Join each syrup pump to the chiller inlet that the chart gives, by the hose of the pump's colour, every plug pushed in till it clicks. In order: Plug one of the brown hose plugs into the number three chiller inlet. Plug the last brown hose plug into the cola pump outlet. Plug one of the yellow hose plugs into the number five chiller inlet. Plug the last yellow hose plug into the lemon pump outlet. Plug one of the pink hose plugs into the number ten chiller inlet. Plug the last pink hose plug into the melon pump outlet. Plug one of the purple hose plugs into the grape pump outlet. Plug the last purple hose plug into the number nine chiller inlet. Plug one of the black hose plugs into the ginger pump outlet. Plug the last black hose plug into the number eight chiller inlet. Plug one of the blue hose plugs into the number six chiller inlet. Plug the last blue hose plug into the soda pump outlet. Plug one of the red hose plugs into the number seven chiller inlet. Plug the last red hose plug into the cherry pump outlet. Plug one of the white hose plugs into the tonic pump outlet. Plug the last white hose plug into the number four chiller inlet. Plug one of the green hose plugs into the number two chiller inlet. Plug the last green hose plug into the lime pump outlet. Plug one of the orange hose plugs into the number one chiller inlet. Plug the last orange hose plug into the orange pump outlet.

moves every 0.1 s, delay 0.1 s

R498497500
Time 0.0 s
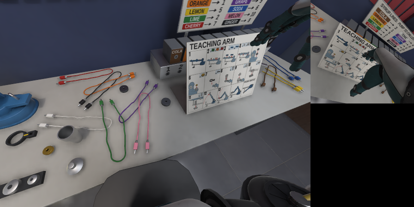C555 R574534315500600500479500598096t515488623i521606624m504606625r487607622l472604602e621531239 E488545

R498495499e501500502
R498489499e500493498
R498481498501500500500e500481494
R498474498e498466486
R498469498e493450476
R498468499e491446476
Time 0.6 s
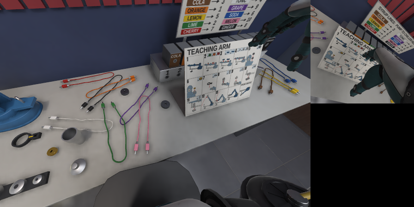C554 R573534317499600501479499598096t515488623i521606624m504606625r487607622l472604602e620528237 E488545

R497472500e495460487
R497475501e500472496
R498475502e500472496
R499475502e499470496
R498475501e499471496
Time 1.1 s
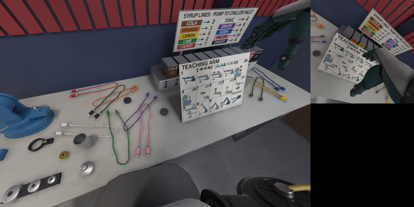C551 R572534323499600501479499598096t515488623i521606624m504606625r487607622l472604602e615518235 E488545

R497476500e500475498
R497476501e499473498
R498478501e501477500
R498478501e501478500
R498478501e501478500
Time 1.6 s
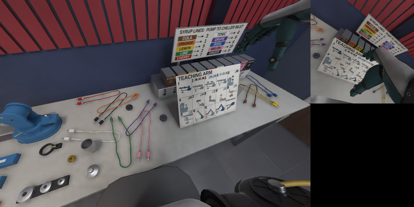C548 R571535328500600501479499598096t515488623i521606624m504606625r487607622l472604602e612514236 E488545

R498479502e501478501
R498483502e506487506
R497490502499500500500e510499510
Re508505509
hold
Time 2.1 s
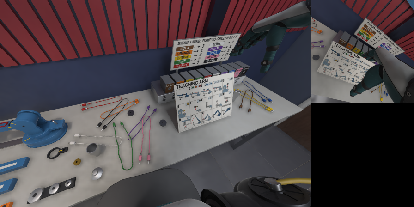C547 R570538331500600500479500598096t515488623i521606624m504606625r487607622l472604602e612515240 E488545

hold
R498497500
hold
E502500
E518501
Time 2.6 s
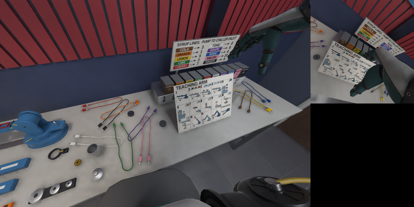C547 R570539331499600500479500598096t515488623i521606624m504606625r487607622l472604602e613515241 E488545

E547503
E582506
E613508
E630509
E630509
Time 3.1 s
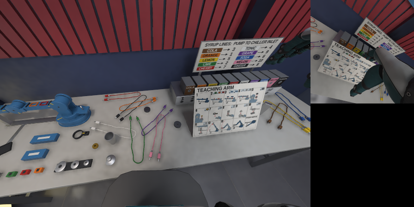C548 R594538309499600500505500600096t515488623i521606624m504606625r487607622l472604602e611515210 E503546

E613508
E581506
hold
hold
hold
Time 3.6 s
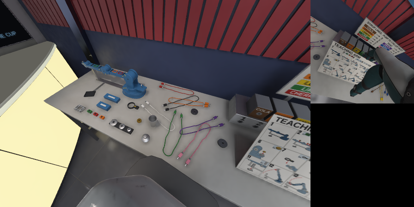C549 R621538248499600500556500583096t515488623i521606624m504606625r487607622l472604602e585514155 E534548

hold
hold
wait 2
E492500
E471500
E439500
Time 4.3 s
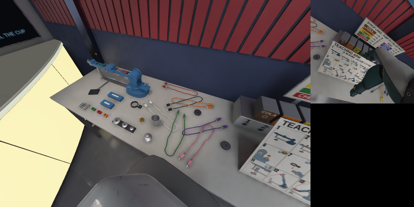C550 R621537247499600500557500582096t515488623i521606624m504606625r487607622l472604602e584514154 E534548

E405500
E376500
E359500
E355500
E365500
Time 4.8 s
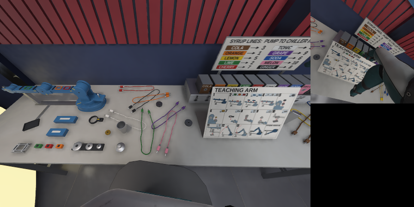C550 R601537301499600500514500599096t515488623i521606624m504606625r487607622l472604602e609514201 E508548

E388500
E422500
hold
hold
hold
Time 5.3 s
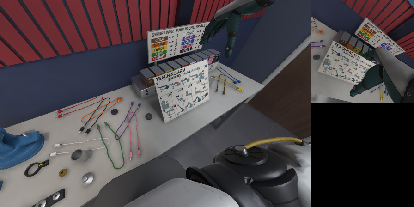C550 R548537345499600500459500591096t515488623i521606624m504606625r487607622l472604602e608514265 E476548

hold
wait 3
R498498501
R499497503501501499500
R501497508502503499500
R503496514504506499500
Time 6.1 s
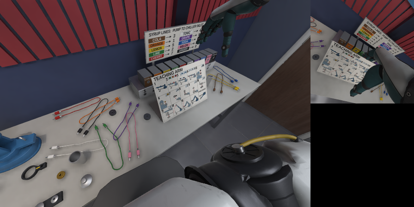C550 R547537346500600500459500591096t515488623i521606624m504606625r487607622l472604602e607514266 E475548

R505496521505508499500
R507495526507509498500
R508494530508511497500
R508493534510512497500
R510492537512512497500
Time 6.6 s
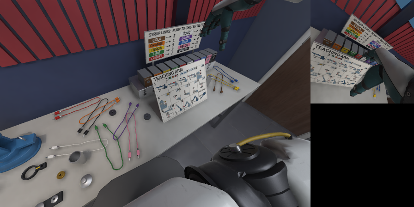C550 R551536359504599510474491596096t515488623i521606624m504606625r487607622l472604602e606512269 E475548

R510491539513512497500
R510491539514511496500
R508490539515510495500
R505491537516508495500
R502491536516506495500
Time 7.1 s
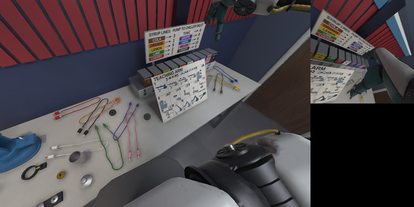C550 R557532379514594531491470595096t515488623i521606624m504606625r487607622l472604602e602509276 E475548

R499493534516504495500
R496494532515502494500
R493497528514501494500
R490499525513499494500
R488501521512497495500
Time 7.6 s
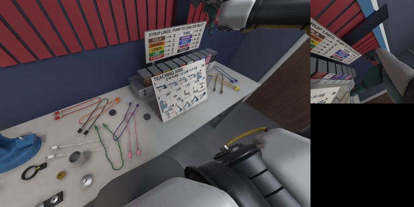C550 R557529396525581552491448585096t515488623i521606624m504606625r487607622l472604602e597507284 E475548

R487502518511496495500
R487504514509496495500
R488505512507496495500
R489504509505496496500
R491504506503496498500
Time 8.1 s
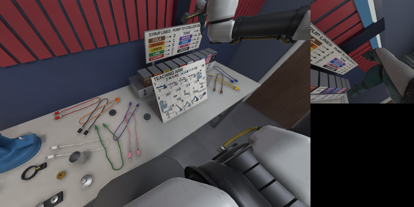C550 R551531405528570566481437575096t515488623i521606624m504606625r487607622l472604602e594508291 E475548

R493502503502497499500
R496501501502499499500
R498499499
hold
hold
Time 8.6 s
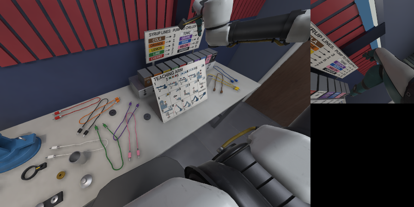C550 R549533407528567569478435573096t515488623i521606624m504606625r487607622l472604602e593509293 E475548

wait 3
R498497498
hold
R498497498
hold
hold
R498499499
R495506499498501499500
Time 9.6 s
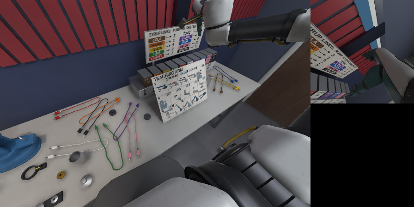C550 R549532407528567569478435573096t515488623i521606624m504606625r487607622l472604602e593509293 E475548

R488517499496502498500
R481530499494503497500
R476539499493504496500
R475543498493505496500
R478539496494504496500
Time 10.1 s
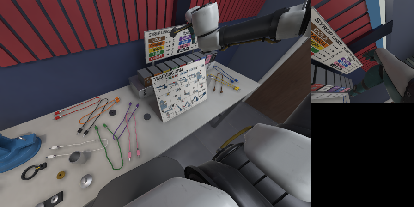C550 R543543406533571562478441578096t515488623i521606624m504606625r487607622l472604602e584503297 E475548

R485527496496503497500
R492513496
hold
hold
R500498499
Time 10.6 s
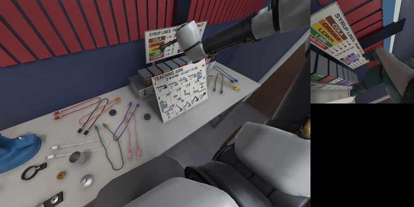C550 R537556405538573556480447582096t515488623i521606624m504606625r487607622l472604602e574500303 E475548

hold
hold
R498497499500499499500
R497495499500498498500
R496492499501496496500
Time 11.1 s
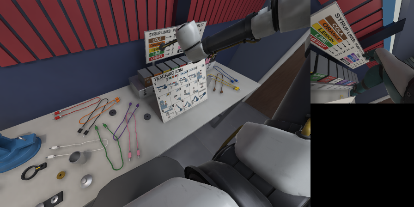C550 R537556405538573556479447582096t515488623i521606624m504606625r487607622l472604602e574500303 E475548

R495489500502494493500
R493486500503492490500
R491484501504490488500
R489481501505488486500
R488479501505486483500
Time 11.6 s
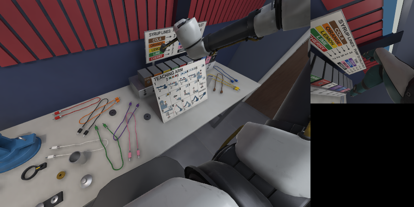C550 R534551406541566563463448577096t515488623i521606624m504606625r487607622l472604602e575499302 E475548

R487477500506485480500
R486475499508484477500
R486473498510484474500
R486473497511484471500
R485472495512483468500
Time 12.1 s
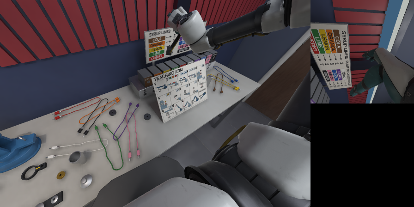C550 R528539408542542580429461558096t515488623i521606624m504606625r487607622l472604602e577499300 E475548

R485472494514483465500
R485472492516484462500
R486473491517485460500
R487475490519486457500
R489477489521487455500
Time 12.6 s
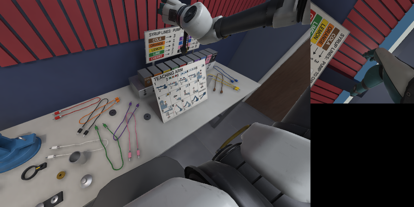C550 R520524406530496595405505530096t515488623i521606624m504606625r487607622l472604602e580499297 E475548

R490480488522488453500
R492482488523489451500
R494486488524491450500
R497490489525492449500
R500494491526494448500
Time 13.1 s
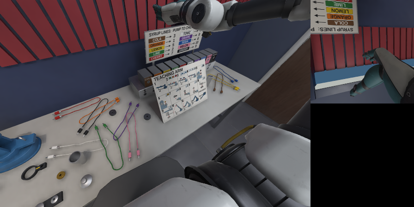C550 R514514401487452587431567527096t515488623i521606624m504606625r487607622l472604602e585500293 E475548

R505497493526496447500
R508500495526497446500
R513502498525499447500
R518504501525500446500
R523504504523502447500
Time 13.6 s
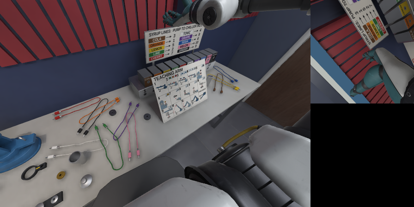C550 R515514397434457561503580560096t515488623i521606624m504606625r487607622l472604602e589501290 E475548

R528504507522503448500
R533503509520505449500
R538501511519506449500
R541499511517508450500
R544496512515509452500
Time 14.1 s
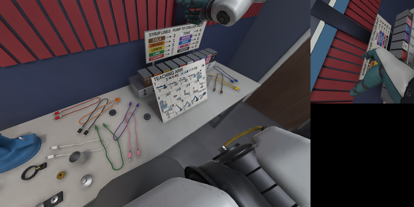C550 R531518401419506558558522579096t515488623i521606624m504606625r487607622l472604602e592503286 E475548

R546493511513511454500
R548491511511512457500
R549488509510512459500
R548486507508513463500
R546484505507513465500
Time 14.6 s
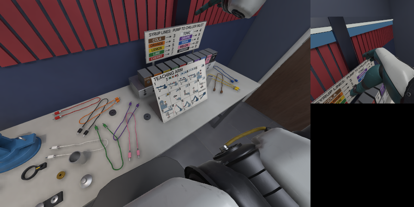C550 R556517408453545576562456565096t515488623i521606624m504606625r487607622l472604602e595505284 E475548

R543482503505513468500
R540482501504513471500
R537482499504513475500
R533483498503512479500
R528484497502511482500
